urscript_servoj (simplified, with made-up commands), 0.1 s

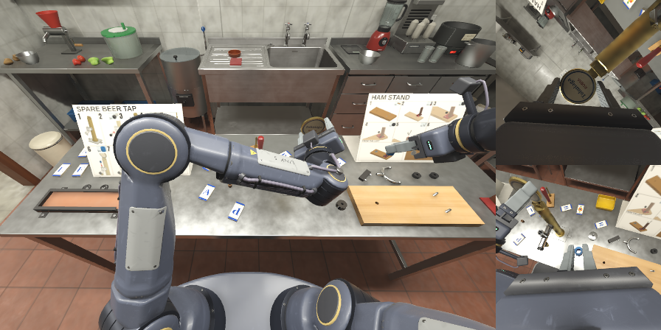R joints 25 -15 -1 97 12 65 -56, 389 -368 334, 57 23 -79, 37 -93 0, 15. L joints -39 48 32 95 -122 74 -26, 489 -196 312, 97 -18 -14, 4 74 -67, 70. Torso joints 527. Base. Head 0 49. Camera 50 -2 658, 66 0 -75, 0 -100 0
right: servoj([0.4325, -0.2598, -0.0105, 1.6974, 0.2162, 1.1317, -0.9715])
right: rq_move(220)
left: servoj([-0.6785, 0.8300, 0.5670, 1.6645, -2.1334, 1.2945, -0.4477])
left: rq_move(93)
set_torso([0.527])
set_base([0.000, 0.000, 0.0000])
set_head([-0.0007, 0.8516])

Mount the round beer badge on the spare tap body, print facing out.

right: servoj([0.4326, -0.2601, -0.0100, 1.6964, 0.2158, 1.1330, -0.9707])
right: rq_move(231)
left: servoj([-0.6676, 0.8314, 0.5780, 1.6530, -2.0968, 1.2796, -0.4473])
left: rq_move(116)
set_base([0.000, 0.000, 0.0005])
set_head([-0.0036, 0.8508])
